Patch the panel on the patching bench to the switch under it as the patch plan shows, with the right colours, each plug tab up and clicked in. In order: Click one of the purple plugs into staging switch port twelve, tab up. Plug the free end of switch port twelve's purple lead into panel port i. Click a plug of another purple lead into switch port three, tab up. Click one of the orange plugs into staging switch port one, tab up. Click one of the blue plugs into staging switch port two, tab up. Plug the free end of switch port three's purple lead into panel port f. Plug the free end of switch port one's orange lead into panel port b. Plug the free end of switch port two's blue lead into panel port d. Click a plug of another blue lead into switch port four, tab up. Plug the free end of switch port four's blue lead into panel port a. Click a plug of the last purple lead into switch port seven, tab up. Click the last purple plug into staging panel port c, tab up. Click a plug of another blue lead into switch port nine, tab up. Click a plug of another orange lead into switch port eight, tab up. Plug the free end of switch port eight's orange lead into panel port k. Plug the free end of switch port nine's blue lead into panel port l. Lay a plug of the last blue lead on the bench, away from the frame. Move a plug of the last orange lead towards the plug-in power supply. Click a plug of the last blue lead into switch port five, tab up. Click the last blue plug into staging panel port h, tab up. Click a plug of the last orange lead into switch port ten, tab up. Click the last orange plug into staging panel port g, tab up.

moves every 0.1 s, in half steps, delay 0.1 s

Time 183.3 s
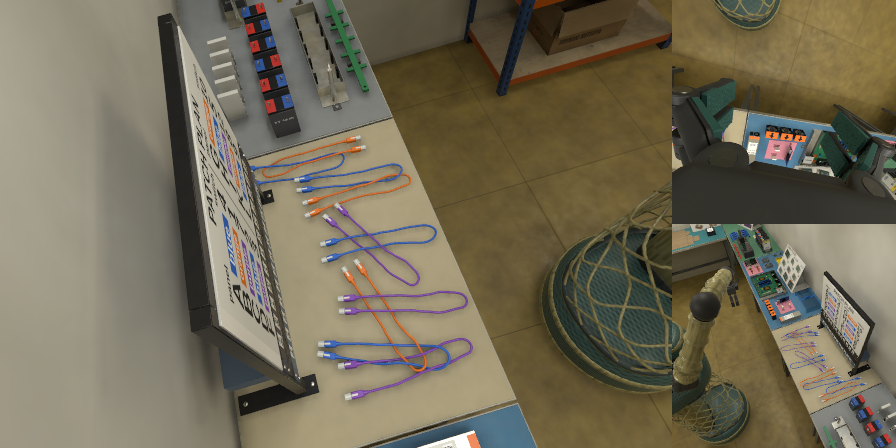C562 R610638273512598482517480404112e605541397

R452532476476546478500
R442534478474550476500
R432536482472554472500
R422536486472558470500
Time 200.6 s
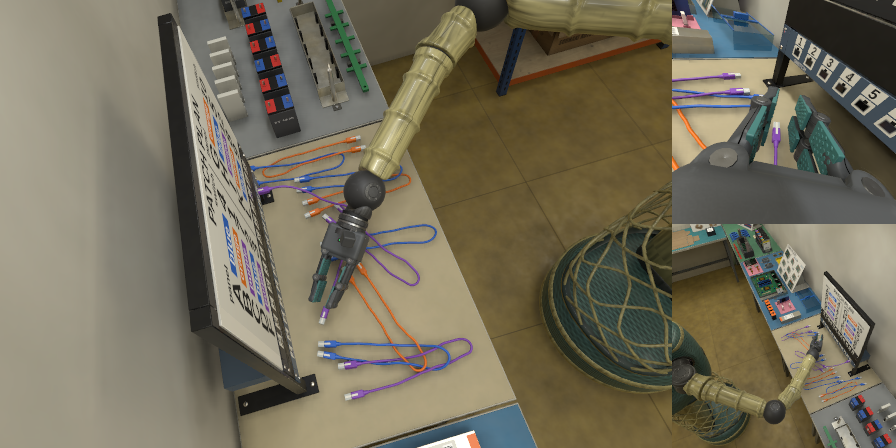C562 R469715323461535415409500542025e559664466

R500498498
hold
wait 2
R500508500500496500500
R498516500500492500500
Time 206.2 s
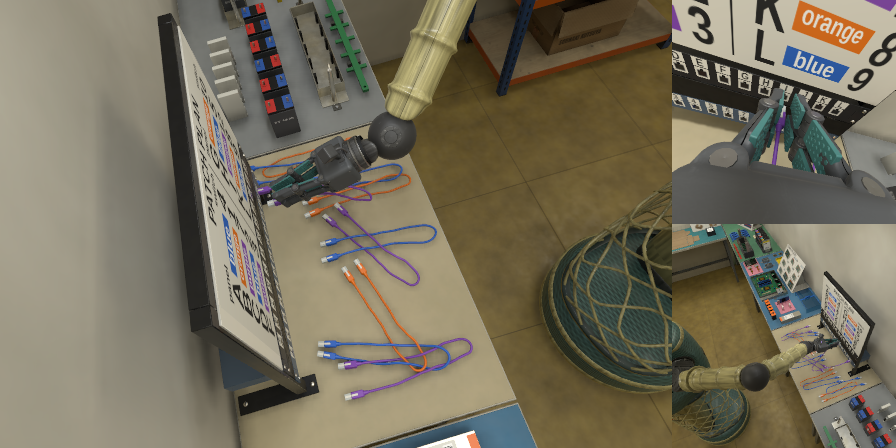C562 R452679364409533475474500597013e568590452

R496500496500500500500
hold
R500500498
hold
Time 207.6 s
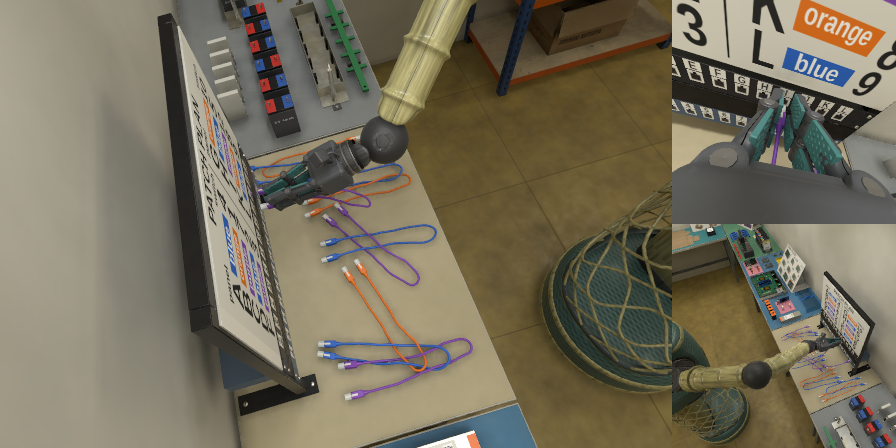C562 R449679364409533475474500597013e567591451

R492498496
R490498494
R490500496
R490500496
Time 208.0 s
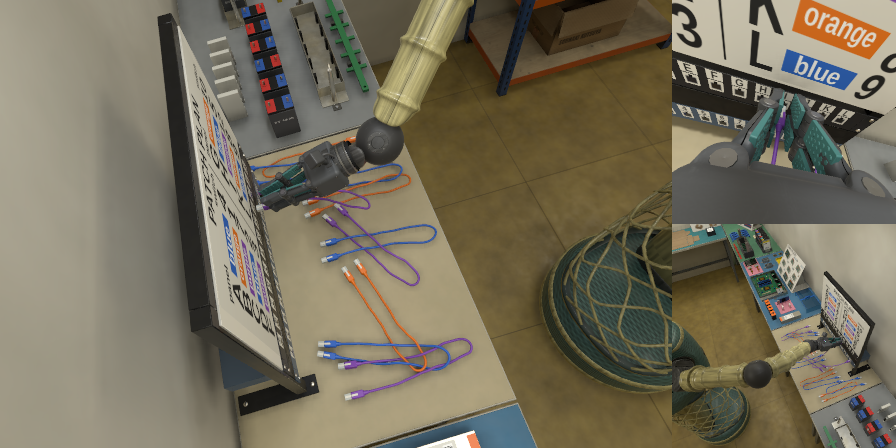C562 R447679363409533475474500597013e566591449

R490498496
R490498496
hold
hold
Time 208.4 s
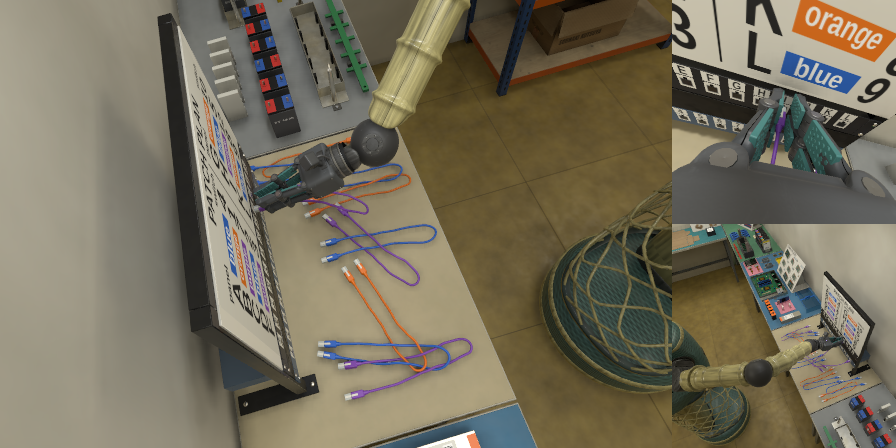C562 R445679362409533475474499597013e565592448

hold
R486500494
R474502492
R472502492
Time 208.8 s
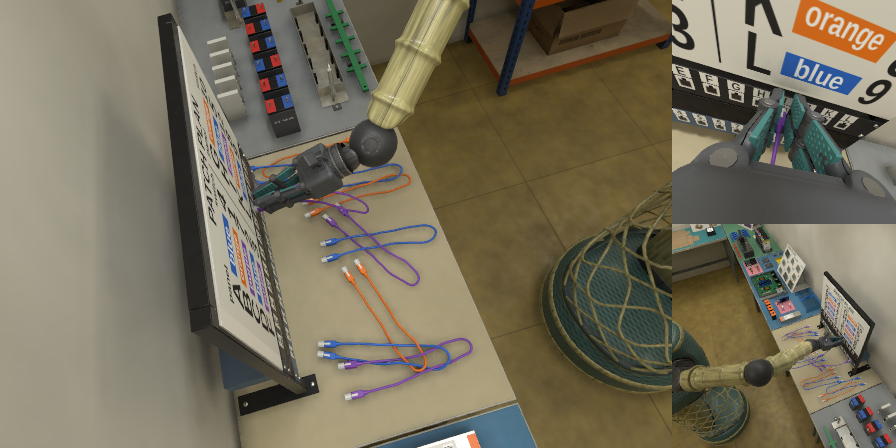C562 R444679362409533475474500597013e565592447

R472504492
R480504494
hold
hold
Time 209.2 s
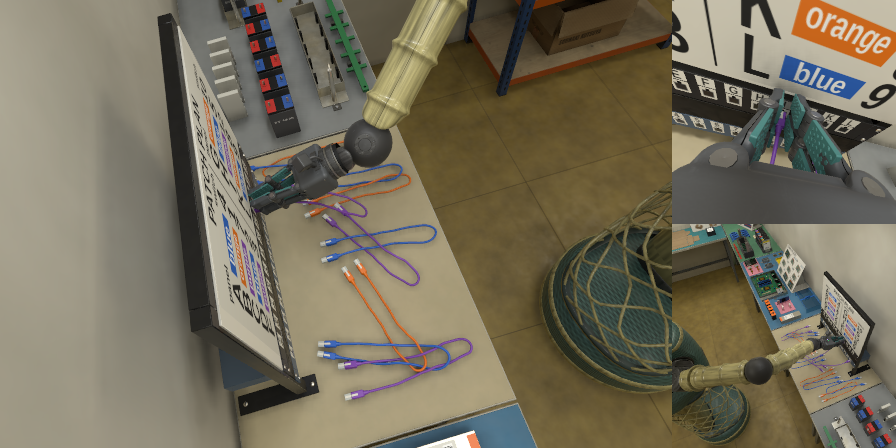C562 R443679362409534475474500596013e564592445

hold
hold
R492502496
R502500498
R504500500
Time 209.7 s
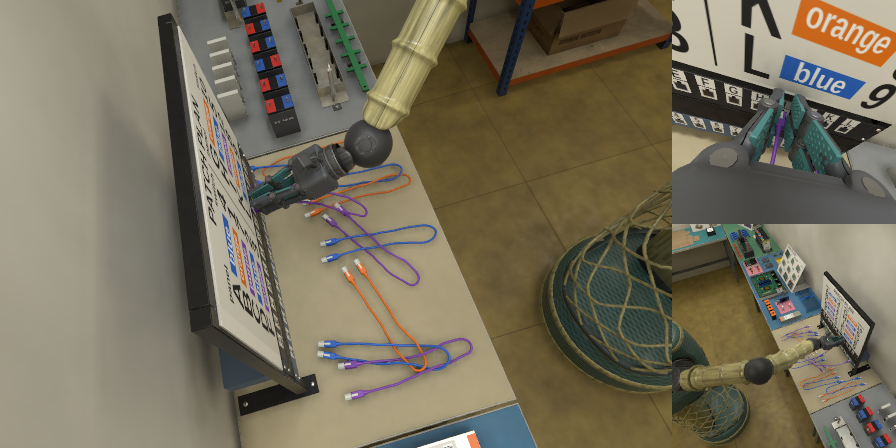C562 R443679362409533476474499597013e564592446

hold
R502498500
hold
hold
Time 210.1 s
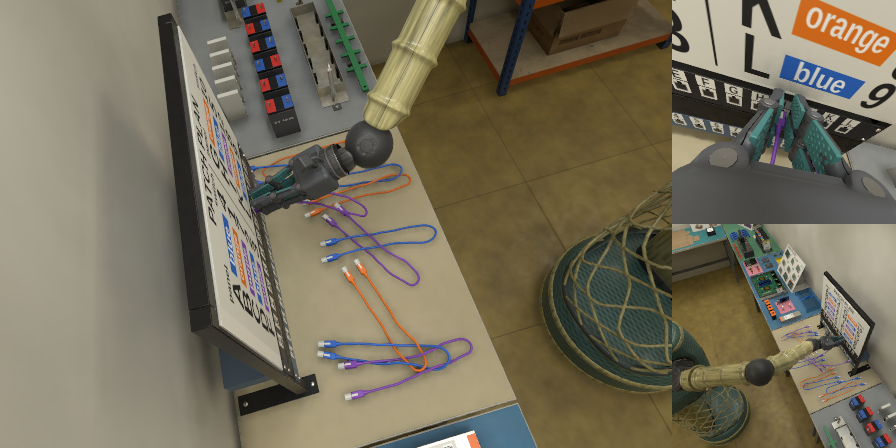C562 R443679362409533475474500596013e564592447

R502500500500500500512
hold
hold
R502498500
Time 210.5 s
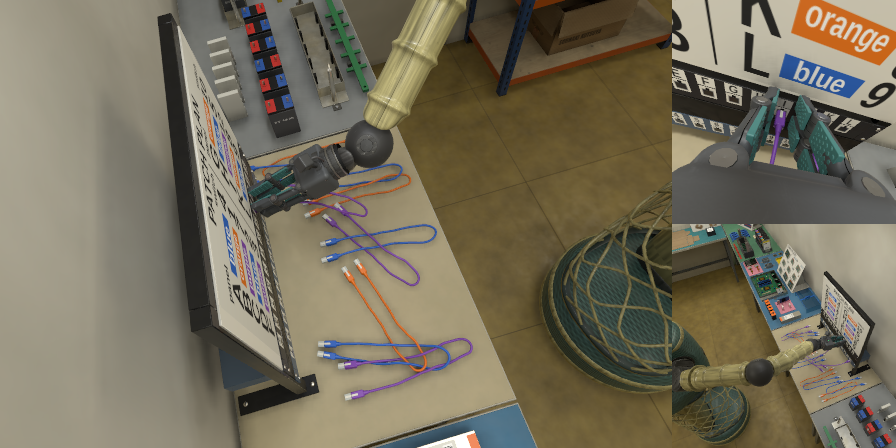C562 R443679362409533475474500596025e564593447

hold
R502498496
hold
hold
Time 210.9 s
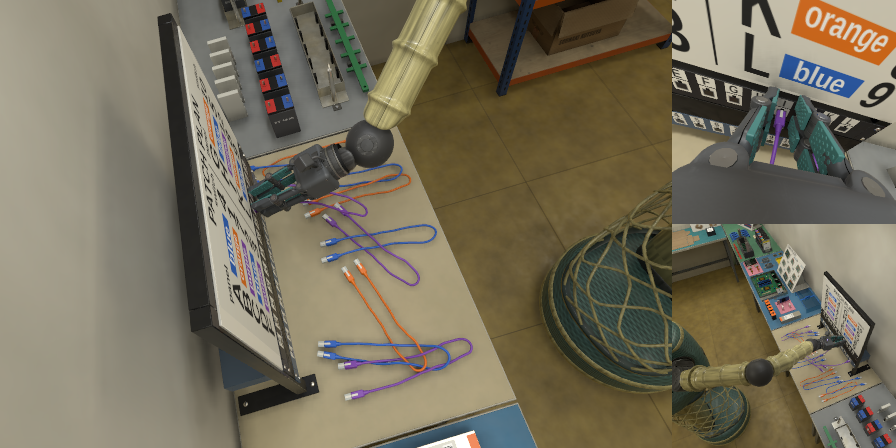C562 R443679362409533475474500597025e564592447

hold
R508492502
R518484504e510484506
R528476508e518474512
R536474508
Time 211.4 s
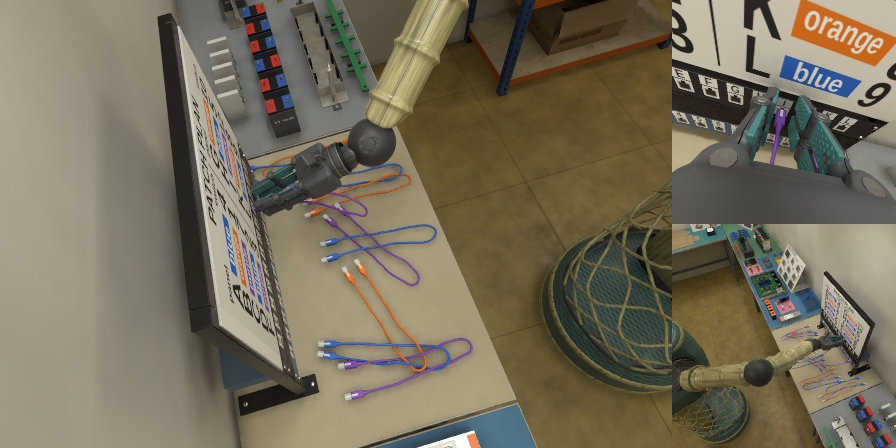C562 R445677363409533475474500597025e567589449

R540480504
R538488492
R544502464
R554520434
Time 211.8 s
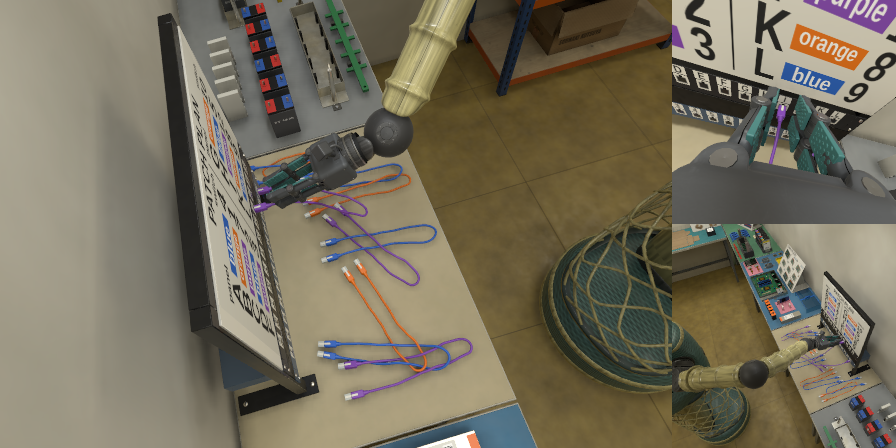C562 R454674362409533475474500597025e569586450

R554538410500502500500e478500428
R546550394e468508404
R544556386e466518396
R544558386e468526396
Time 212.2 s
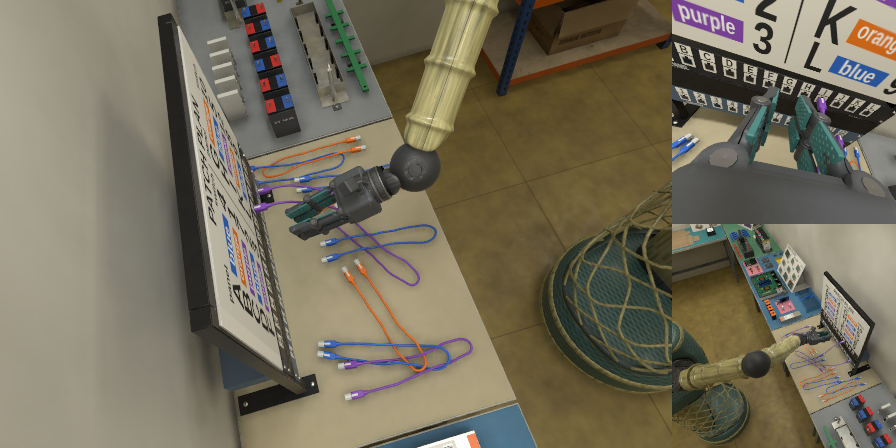C562 R463681345409533476474500597025e565586438

R546558386500500498500e472530394
R546556384e478532390
R546558384e482536390
R546558384e486540390
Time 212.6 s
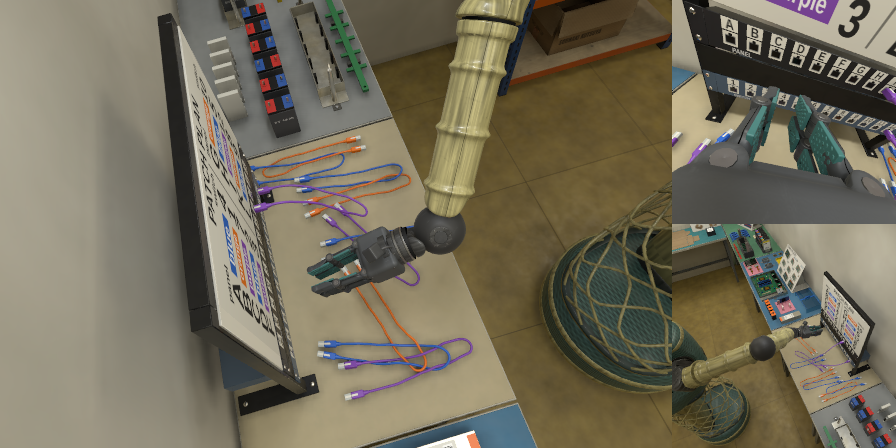C562 R473695318409534476475500597025e558594409

R546556386e490542390
R544556388e496546392
R540554390e500550396
R536550398e504550404
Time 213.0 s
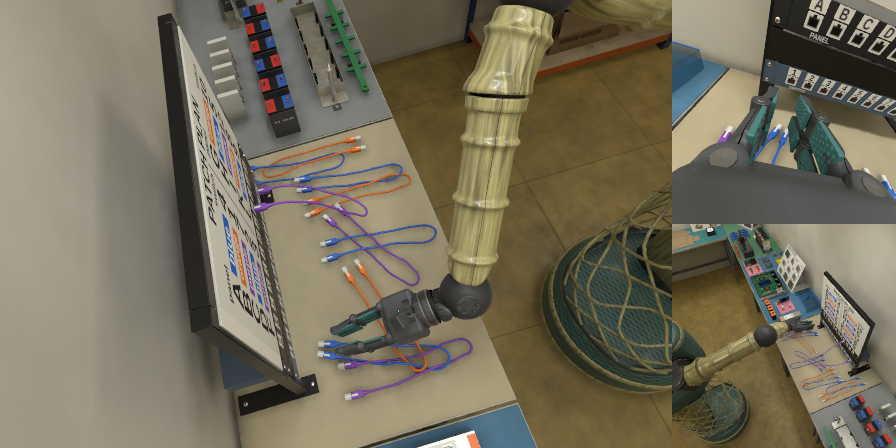C562 R482708293409534476475500597025e556604385

R526536422
R516522454
R508510478
R504502492
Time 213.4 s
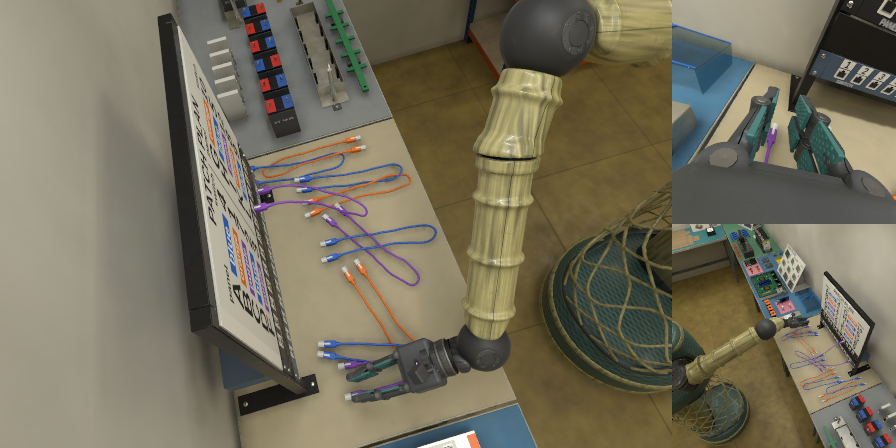C562 R487715279409534477475500597025e557611375

R502500496
hold
hold
hold
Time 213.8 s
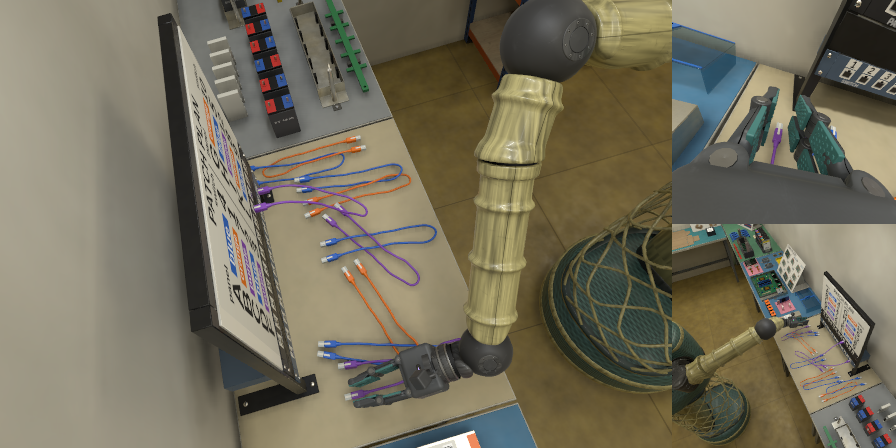C562 R487715278409534476475500597025e557611374

R500500502
R500500502
R500500502
R500500502
hold
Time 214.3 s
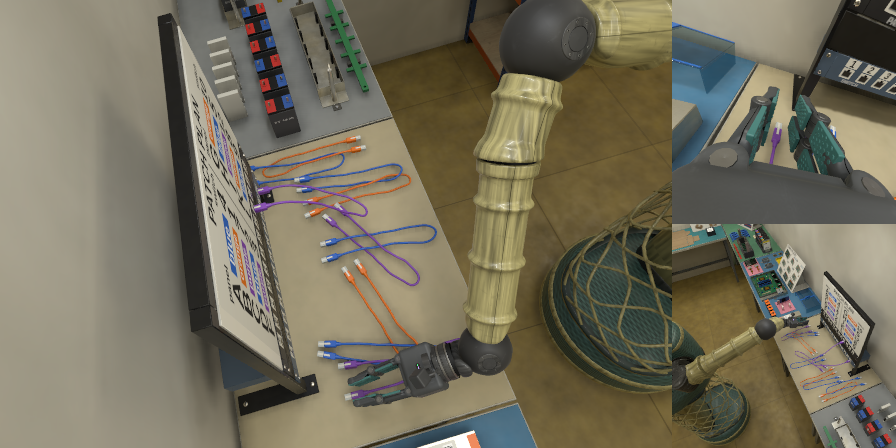C562 R487715278409534476475500597025e557611375

R500500500
hold
R500502500
R500508500500502498500
R500516500
R500528502502502498500
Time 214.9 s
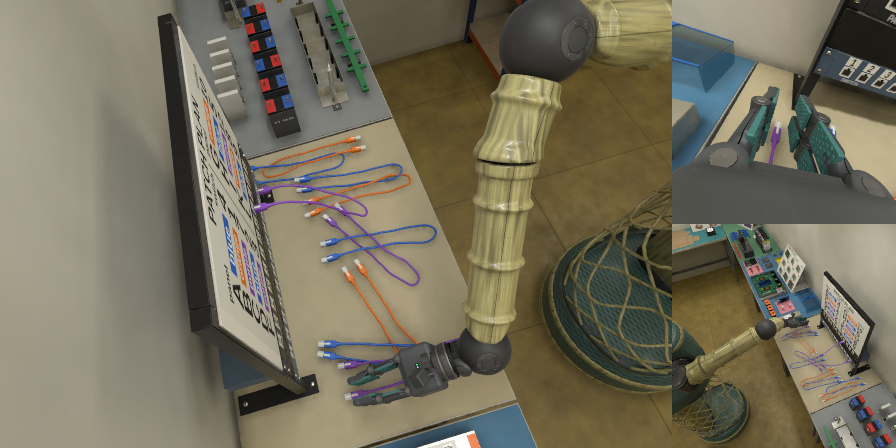C562 R487716278409535477476500597025e557612374

R498538504502504500500
R498538504500504500500
R500532502
R500520502
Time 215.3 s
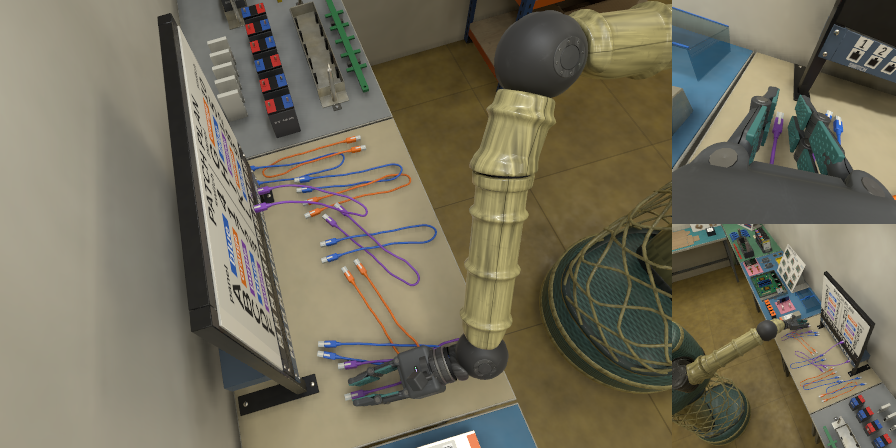C562 R486724279409535479478500597025e556618372

R500510500
R500506500
hold
R500500500
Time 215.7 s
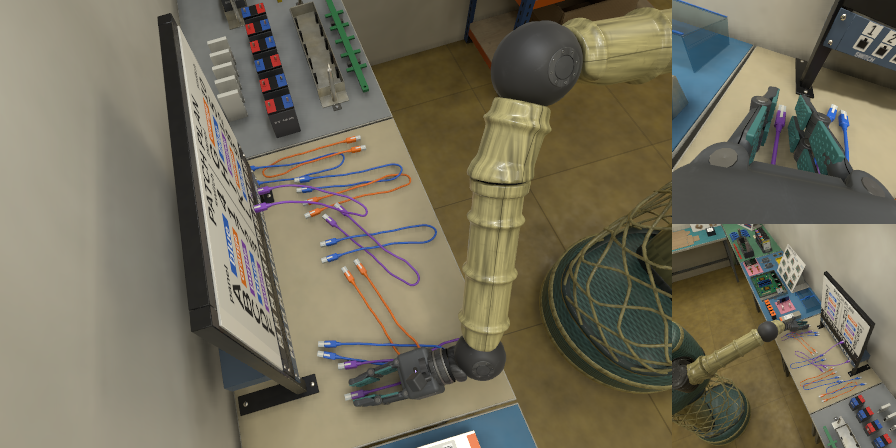C562 R486726279409535479478500597025e555619372

hold
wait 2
R500500500500500500475
hold
hold
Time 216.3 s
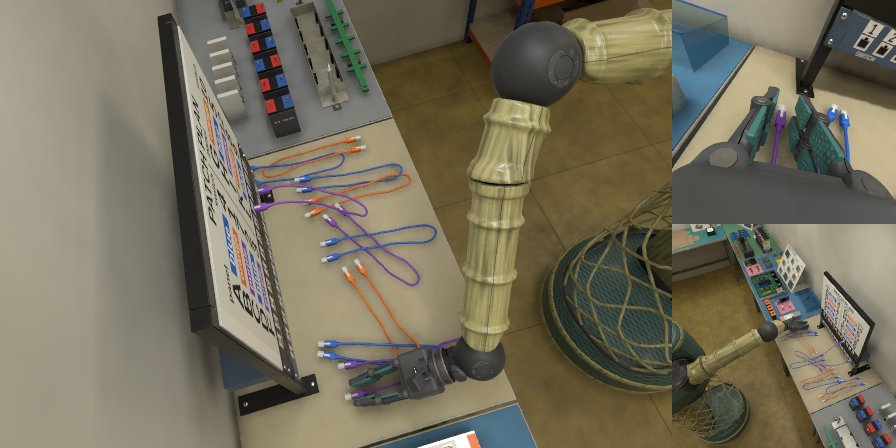C562 R486727279409535479478500597020e555620372

hold
hold
hold
R502490500e504488496
R502480500
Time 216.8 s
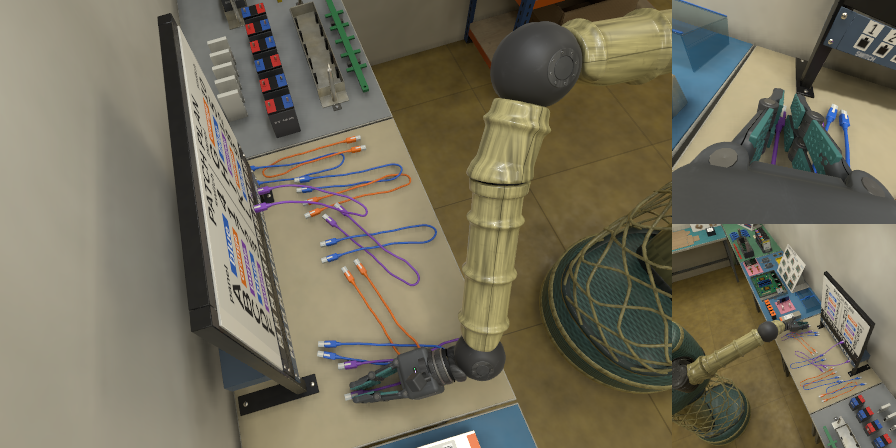C562 R486726279409535479478500597013e556619372

R502458502500502500500
R500436504
R502410510
R504394516500502500500e518418532
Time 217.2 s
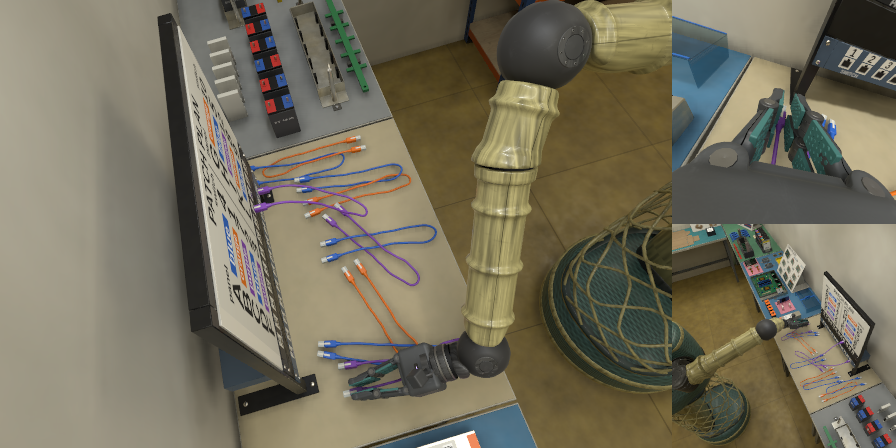C562 R486716280409535480478500598013e556613374

R506382518500504500500
R506378518
R504378520500504500500
R504376522500504500500e534416540
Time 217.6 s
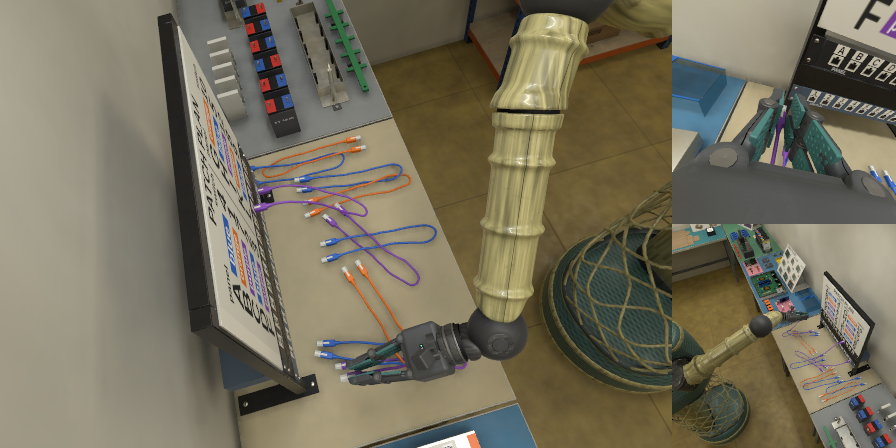C562 R488691284408535481480500598013e561595382

R504376522502504500500
R506376520502504500500
R506376520500506500500
R506378518
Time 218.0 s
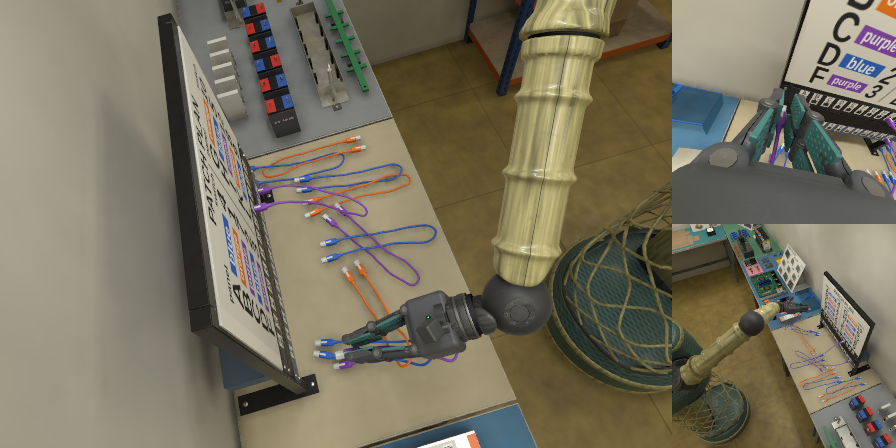C562 R489665288408535484483500599013e568578391

R512382504500504500500e544438524
R518386488500504500500e546442506
R528396462500504500500
R536402444500504502500
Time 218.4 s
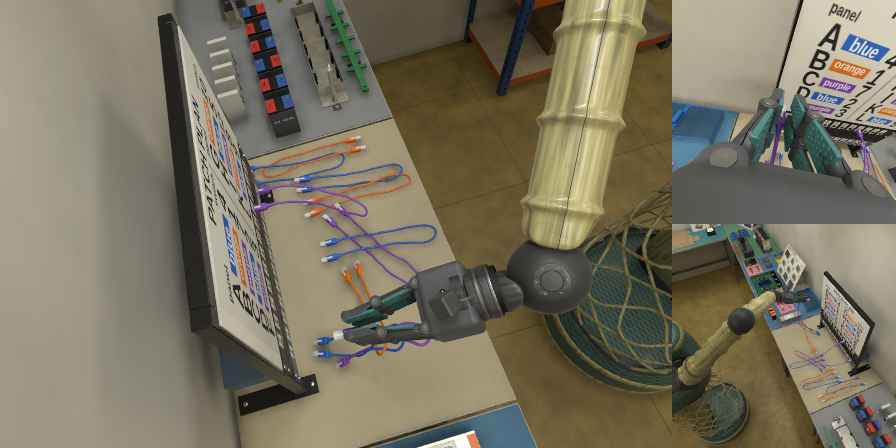C562 R492640288407535487486500599013e577565397

R540408432500504502500
R542412432
R540436448
R538472472500496500500
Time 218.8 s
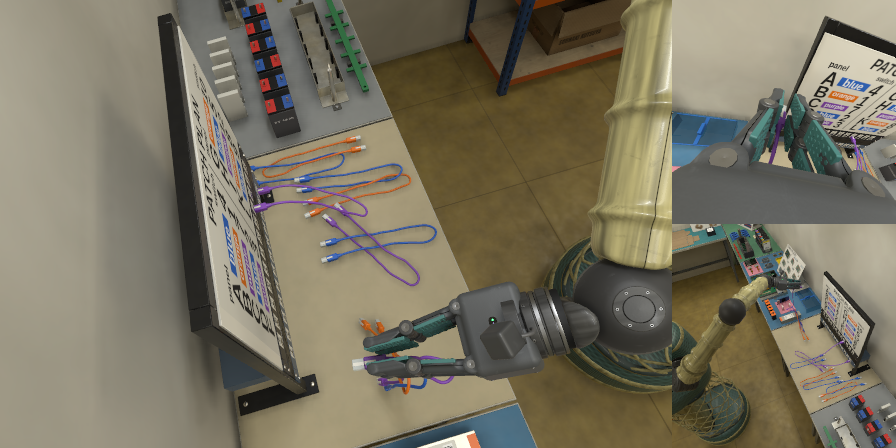C562 R502620273407535489488500599013e587557387

R532526508500488500500
R526572542500482500500
R522598562500478500500
R520606568500478500500
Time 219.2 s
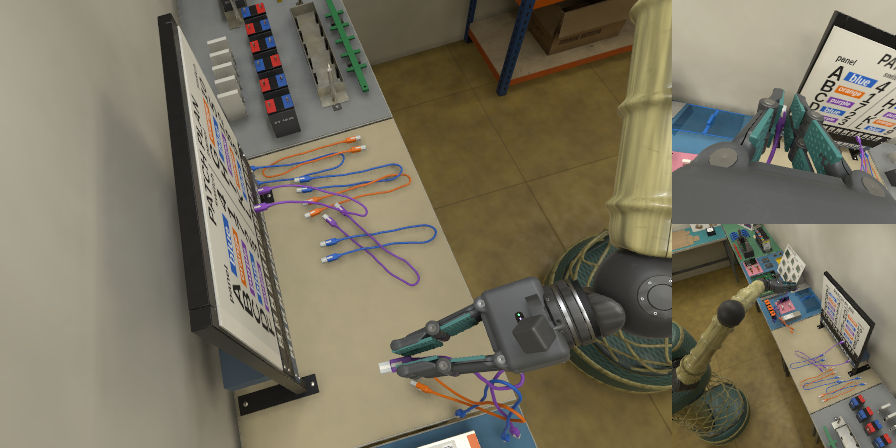C562 R507628278408534480479499598013e586556392

R522608566500478500500e460532572
R522608564500480498500e458540570
R524606566500480498500e456550574
R522606568500478500500e454558578
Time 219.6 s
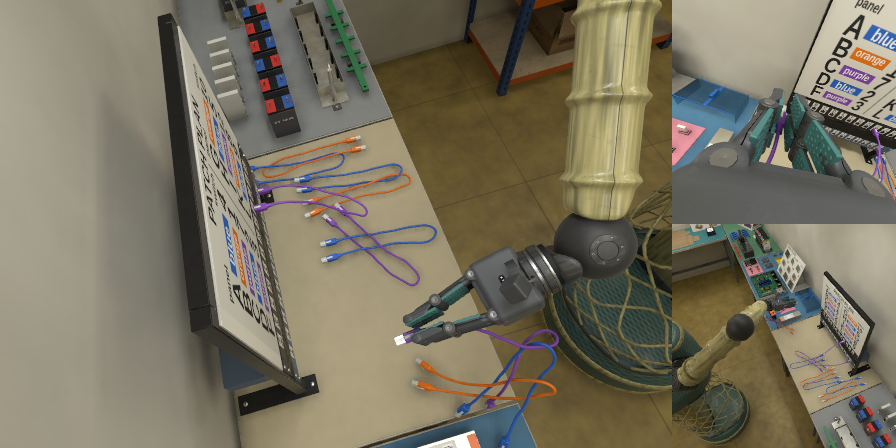C562 R512651292412534466464500593013e578563408

R520606568498478500500e454566580
R520606566500478500500
R522606564500478500500
R520602562500480500500
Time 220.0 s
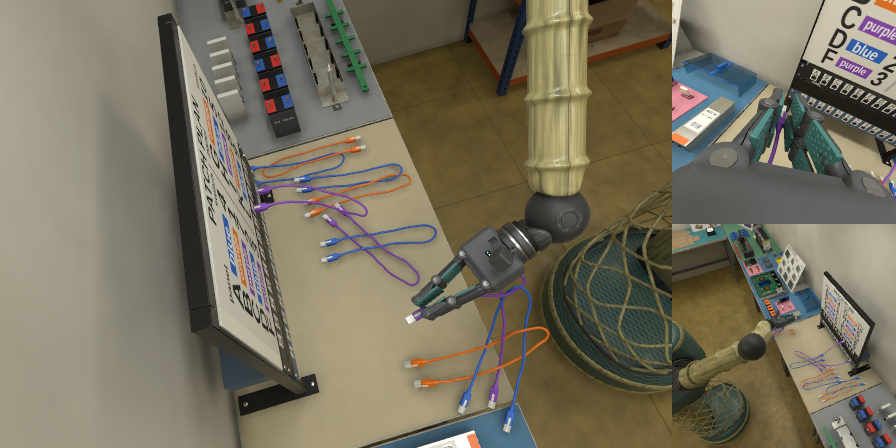C562 R517677308420534451447500585013e566582429

R506596556500484500500e470576564
R486582544e476564544
R450558526500506500500e480544510
R416536510500518498500e482526474
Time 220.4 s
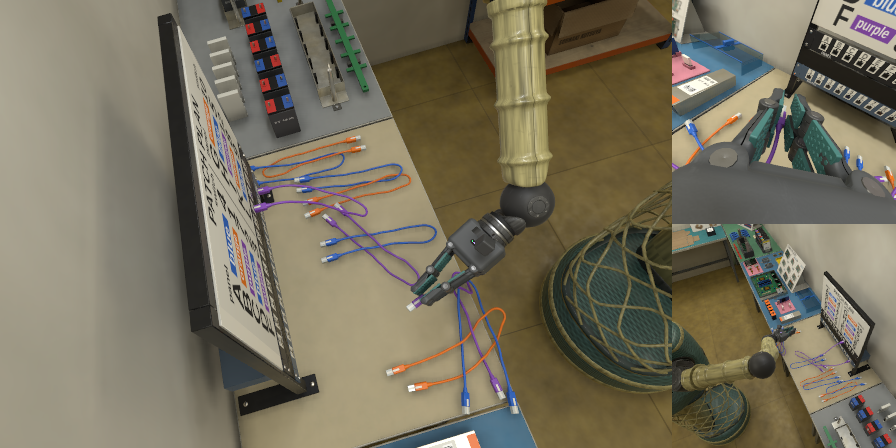C562 R514694317423533446443500582013e560596438

R392522496500526498500e484512446
R382514492502532500500e484512432
R382512490502534502500e484514426
R384510490500532502500e484518426
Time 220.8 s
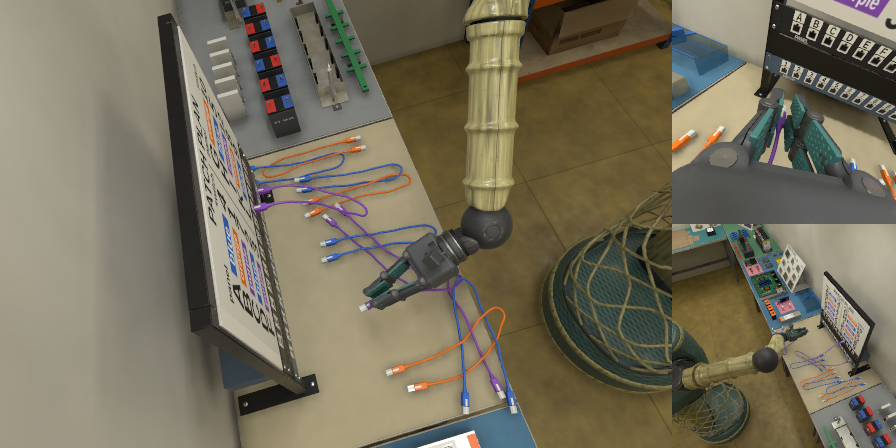C562 R490699317413534464461500592013e557599426

R396512488500524500500
R412510488500516500500
R430508490500510500500
R444508494
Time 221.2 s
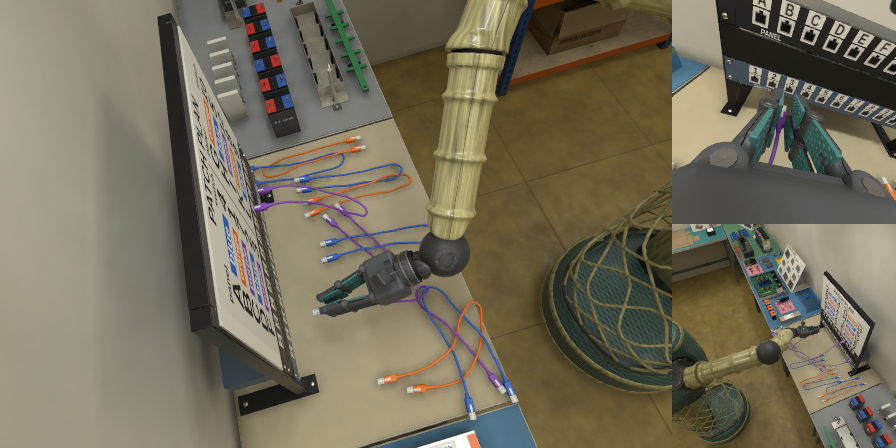C562 R472701315409534475473500596013e554603417

R462506494
R478504496
R490500498
hold
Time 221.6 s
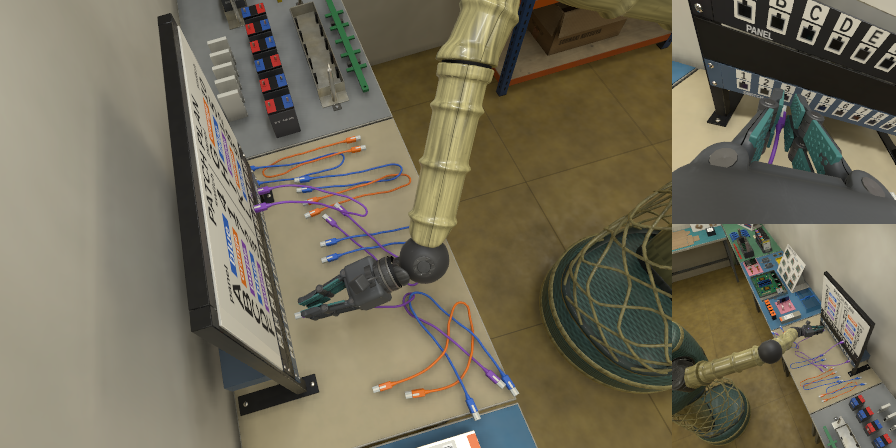C562 R464703314409534476474500597013e553607414

hold
R500498500
hold
R498498502
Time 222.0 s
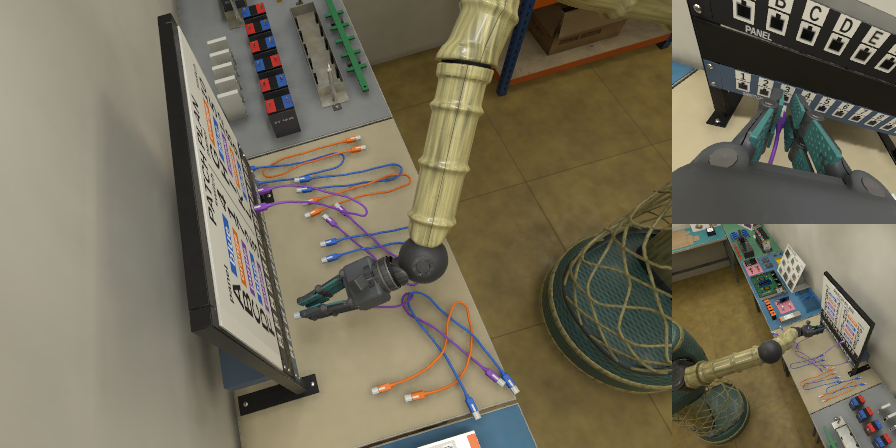C562 R464703315409534476474500597013e553607414

hold
R502498498
hold
hold
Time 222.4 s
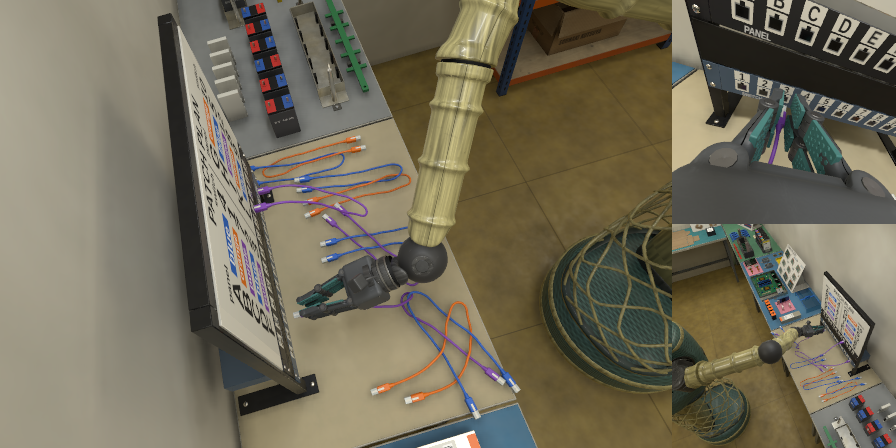C562 R464703315409534476474500597013e553607414

R496498496500500502500
R492498494
R492498494
R494498496
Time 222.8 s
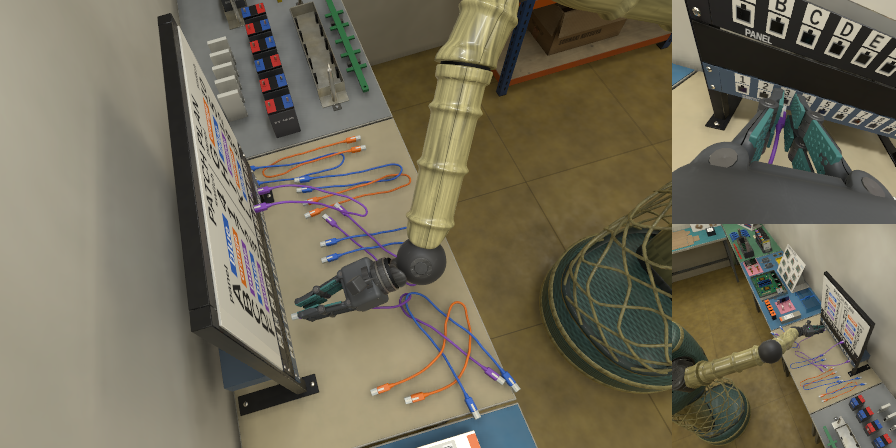C562 R462702314409533476474500597013e553607413

R492498498e500500492
R490500496e500500492
R488500496e500502492
R488500496
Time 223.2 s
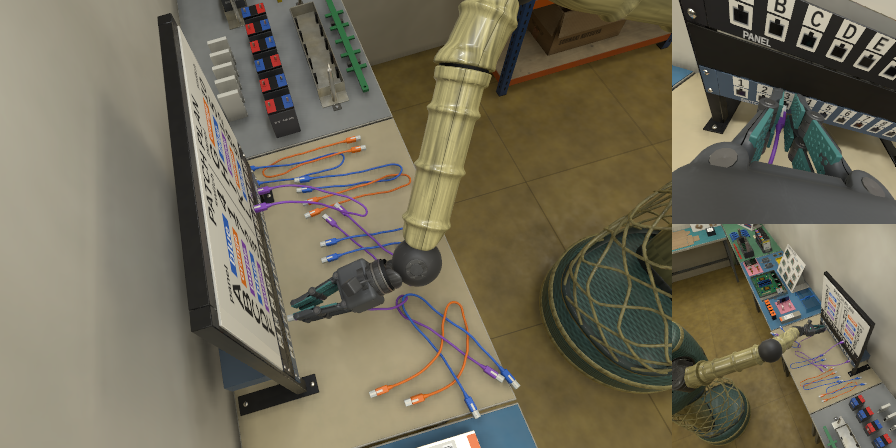C562 R461702313409533476474500597013e553607412

R490500496
R492498496
R492498494
hold
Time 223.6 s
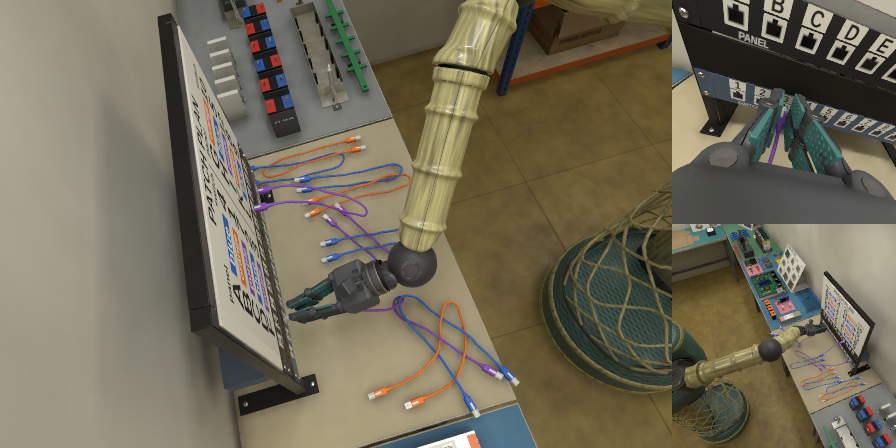C562 R459702313409534476474500597013e553608411

hold
hold
R484502492
R472504490
R472504490
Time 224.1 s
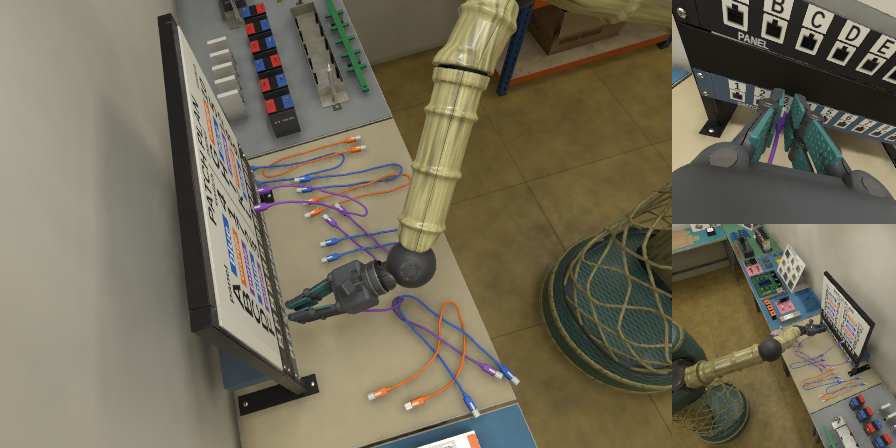C562 R458702313409534476474499597013e552608410

R470504490
hold
R480504492
hold
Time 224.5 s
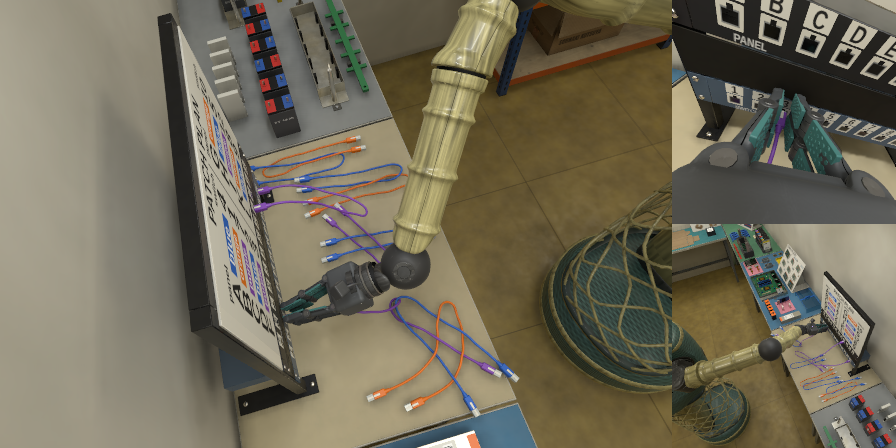C562 R456702312409535476474500597013e552609409

hold
R492502496
R502500498
R504500498
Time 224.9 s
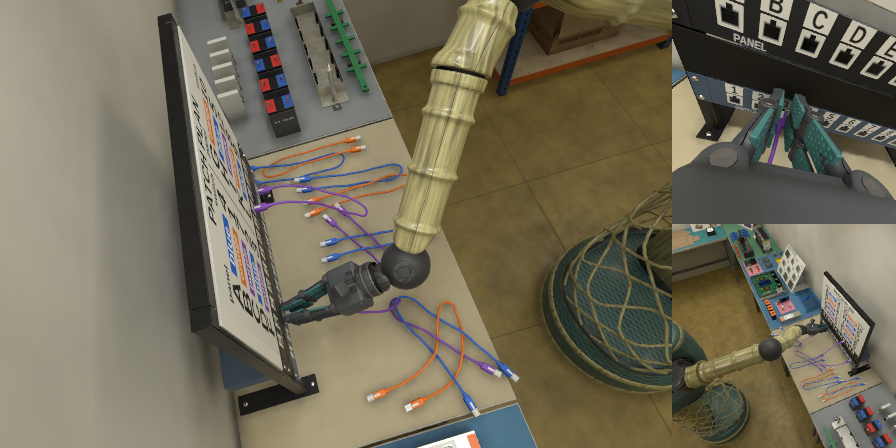C562 R456702312409534476474500597013e552609409

hold
R502500500
hold
hold
